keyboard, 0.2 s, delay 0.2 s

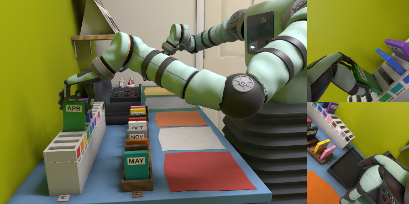R 9 166 1046, 0 100 0, -100 0 -5, 81, tips 13 -10 103, 18 89 104, 3 90 105. L -210 172 631, -27 96 -2, 96 27 5, 34, tips 13 -7 104, 13 -70 105, 5 -37 53. Base. Camera 345, -1 25 97, 100 3 0

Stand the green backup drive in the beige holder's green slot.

L> a2 f7 l2 x15
